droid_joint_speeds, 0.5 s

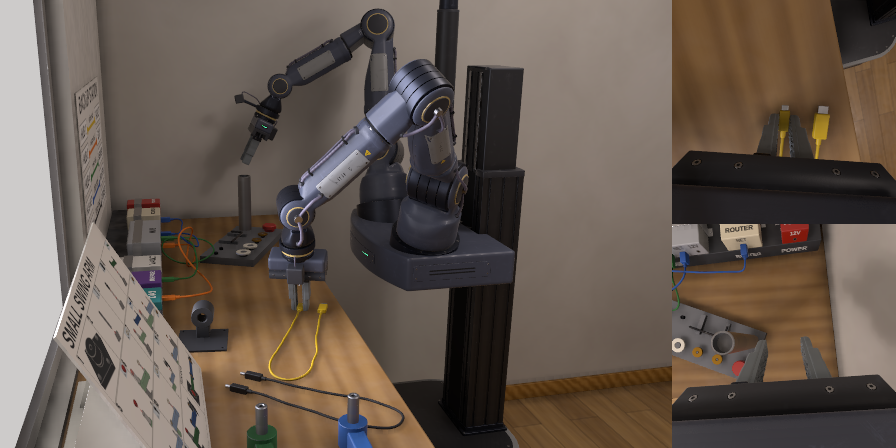R joints 30 -2 14 118 -18 35 -7, 416 -340 200, 44 -1 -90, -2 -100 0, 40. L joints 47 35 30 108 -33 48 -106, 387 304 14, -9 -25 -97, -94 35 0, 12. Torso joints 430. Base. Camera 645 1603 548, -24 -93 -27, -97 24 1

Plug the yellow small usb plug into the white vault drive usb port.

[0.00, 0.00, 0.00, 0.00, 0.00, 0.00, 0.00, 0.64, -0.04, -0.12, 0.07, -0.05, 0.11, 0.15, 0.02, 0.94, 0.000, 0.000, 0.000, 0.000]
